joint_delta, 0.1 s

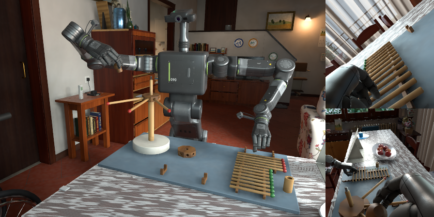R joints 99 44 -69 63 136 -94 -13, 489 -200 410, -51 39 -76, 53 84 8, 30, tips 15 25 124, 23 69 125, 6 69 125, -10 43 56, -22 42 51. L joints 55 91 -95 116 -29 -21 112, 407 411 42, 35 -4 -94, -93 11 -35, 7, tips 17 -31 106, 18 -63 108, 6 -44 74, -10 -41 66, -21 -39 60. Torso joints 271. Base. Camera 1423 279 476, -93 -27 -24, -28 96 1

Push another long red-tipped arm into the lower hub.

R500500500500500500500485t501512497i499495498m500494498r500499500l500500500 L486480487480437487558497t500499500i500502500m500501500r500501500l501500500 B500500500
